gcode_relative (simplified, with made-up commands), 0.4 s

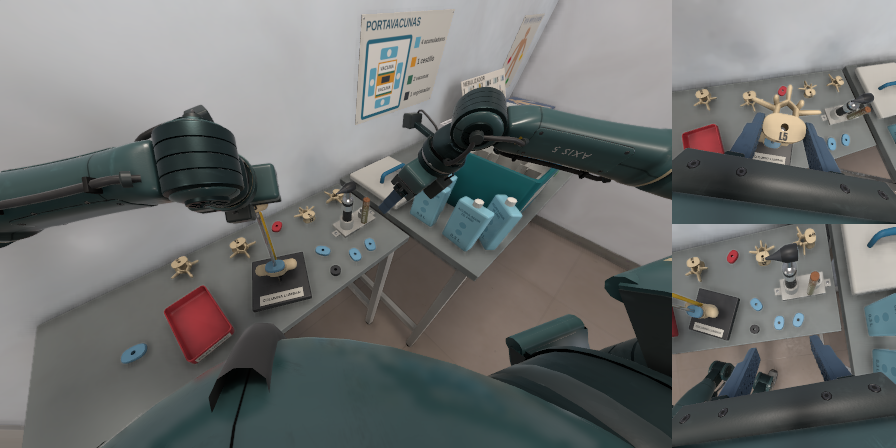R 425 -253 255, 38 19 -91, 44 -90 -1, 66. L 448 33 305, 68 -3 -73, -5 -100 0, 50. Base. Camera 107 -23 563, 67 -20 -72, -29 -96 0

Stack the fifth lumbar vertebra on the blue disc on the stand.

T2 G91 G1 X-0.3 Y-1.4 Z-8.4 A0.0 B0.0 C0.0 S45.4
